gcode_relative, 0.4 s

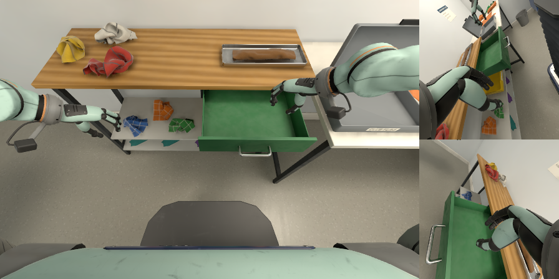R 431 -210 983, 3 4 -100, 66 75 5, 34, tips 13 16 104, 18 63 105, 3 63 105. L 361 284 963, 2 -3 -100, -48 87 -4, 34, tips 13 -16 105, 18 -63 106, 3 -63 106. Base. Head 0 55. Camera 123 -1 1356, 47 0 -88, 0 -100 0

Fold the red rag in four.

T1 G91 G1 X0.0 Y-1.2 Z-0.5 A0.0 B-0.1 C0.5 S34.1
T2 G91 G1 X0.0 Y-0.6 Z0.0 A0.2 B0.0 C0.0 S34.3
M100 (base) 21.3 54.3 0.1
